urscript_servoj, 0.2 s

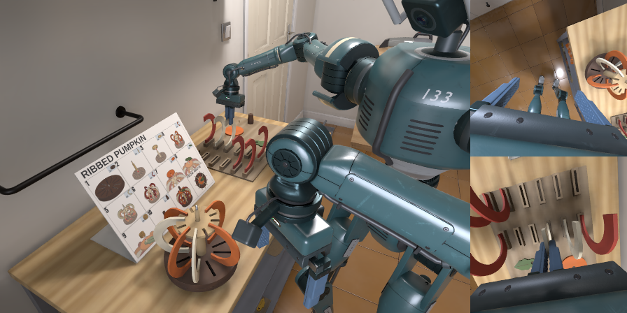R joints 90 118 -112 76 -75 66 101, 138 -700 142, 13 8 -99, 54 -84 0, 6. L joints 91 29 -78 93 -89 102 -116, 477 109 327, 0 0 -100, 0 -100 0, 110. Torso joints 470. Base. Camera 686 334 719, -41 -73 -54, -87 49 -1
servoj([1.5687, 2.0564, -1.9632, 1.3244, -1.3078, 1.1582, 1.7622]) # right
rq_move(242) # right
servoj([1.5825, 0.5132, -1.3663, 1.6249, -1.5487, 1.7800, -2.0264]) # left
rq_move(0) # left
set_torso([0.470])
set_base([0.000, 0.000, 0.0000])

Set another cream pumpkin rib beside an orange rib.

servoj([1.5518, 2.0662, -1.9258, 1.3372, -1.3114, 1.1798, 1.7688]) # right
rq_move(255) # right
servoj([1.5823, 0.5143, -1.3660, 1.6259, -1.5487, 1.7798, -2.0264]) # left
